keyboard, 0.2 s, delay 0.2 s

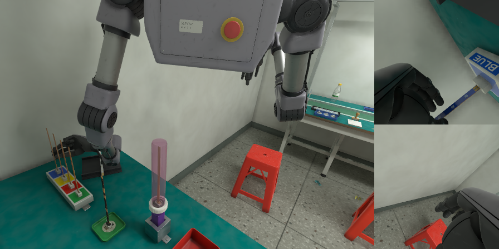R 316 228 1014, 0 100 0, 13 0 99, 96, tips 15 -12 123, 26 105 124, 5 106 125, -16 106 122, -40 102 103. L -502 524 698, -69 1 -73, 72 -7 -69, 19, tips 15 -31 124, 22 -65 125, 5 -65 125, -12 -41 58, -27 -39 54. Base. Camera 643, 3 44 90, 100 -8 0

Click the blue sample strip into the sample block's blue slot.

L> d21 r11 w25 z31 thumb 0 4 0 index 0 -3 0 middle 0 -3 0 ring 0 -1 2
